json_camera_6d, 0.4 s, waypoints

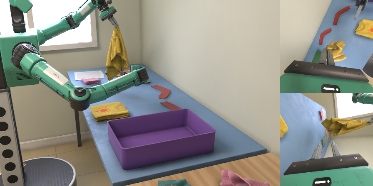R -56 -114 1815, -31 -7 95, -9 -99 -11, 32. L -161 -462 2004, 58 79 19, -71 60 -37, 4. Base. Camera 740, -2 -94 -34
{"right": {"position": [-0.056, -0.114, 1.815], "rotation": [-0.945, 0.119, -0.304, -0.090, -0.990, -0.108], "gripper": 0.032}, "left": {"position": [-0.161, -0.462, 2.004], "rotation": [0.405, -0.082, -0.911, -0.708, 0.602, -0.369], "gripper": 0.004}, "base": [0.000, 0.000, 0.000]}

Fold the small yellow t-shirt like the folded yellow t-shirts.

{"right": {"position": [-0.050, -0.130, 1.812], "rotation": [-0.945, 0.124, -0.303, -0.077, -0.984, -0.162], "gripper": 0.032}, "left": {"position": [-0.167, -0.503, 1.999], "rotation": [0.355, -0.077, -0.932, -0.672, 0.671, -0.312], "gripper": 0.001}, "base": [0.000, 0.000, 0.000]}
